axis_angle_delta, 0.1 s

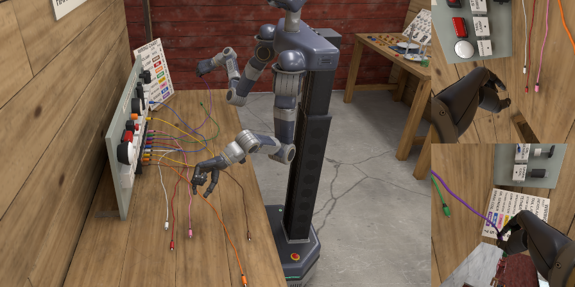R 405 -590 997, 42 -65 -64, 84 54 0, 2, tips 15 34 124, 16 57 125, 7 45 63, -10 43 56, -22 42 51. L 421 488 971, 33 69 -64, -90 43 0, 12, tips 15 -27 125, 15 -66 125, 6 -44 75, -10 -40 66, -21 -40 59. Base. Camera 424 1415 1733, -5 -85 -52, -100 6 0

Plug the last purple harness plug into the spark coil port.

right position: 3.3 3.7 1.5; rotation: 0.00 0.01 1.00 9.0; gripper: 0.0; thumb: 0.1 1.5 -0.5; index: 0.2 -1.5 -0.6; middle: 0.0 0.0 0.0; ring: 0.0 0.0 0.1; little: 0.0 0.0 0.0
left position: 0.0 0.0 0.0; gripper: 1.2; thumb: 0.0 0.0 0.0; index: 0.0 0.0 0.0; middle: 0.0 0.0 0.0; ring: 0.0 0.0 0.0; little: 0.0 0.0 0.0
base: 0.0 0.0 0.0
